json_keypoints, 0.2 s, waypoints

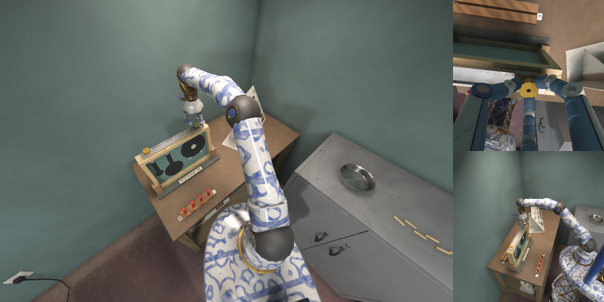R 631 150 312, 0 0 -100, 9 -100 0, 22, tips 0 -19 146, 18 8 146, -15 10 145. Base. Camera 14 134 834, 61 -14 -78, -22 -97 0
{"arm": {"points": [630.5, 149.7, 431.8, 628.9, 170.5, 311.7, 632.5, 128.8, 311.8], "thumb": [0.0, -19.0, 145.6], "index": [18.0, 7.9, 145.7], "middle": [-14.9, 10.2, 145.3]}, "base": [0.0, 0.0, 0.000]}

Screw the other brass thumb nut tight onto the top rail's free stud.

{"arm": {"points": [631.4, 148.7, 432.5, 629.9, 162.2, 312.5, 633.3, 134.8, 312.5], "thumb": [1.0, 4.9, 131.8], "index": [-15.7, -0.7, 124.7], "middle": [6.0, -16.9, 125.3]}, "base": [0.0, -0.5, 0.000]}
